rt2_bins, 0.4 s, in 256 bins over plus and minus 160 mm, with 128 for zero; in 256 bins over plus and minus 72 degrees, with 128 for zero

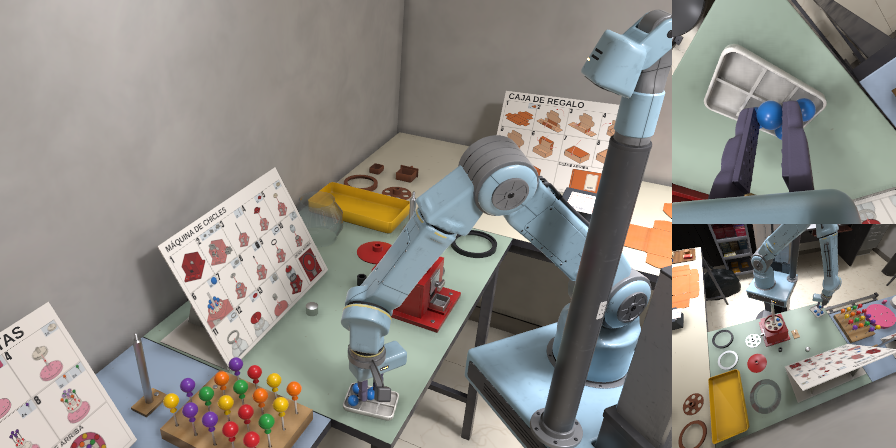R 147 462 50, -1 0 -100, -9 100 0, 20. Base. Camera -616 843 918, 80 -33 -50, -38 -92 0

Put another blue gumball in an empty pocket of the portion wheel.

0 158 113 174 128 132 137 194 128 128 128
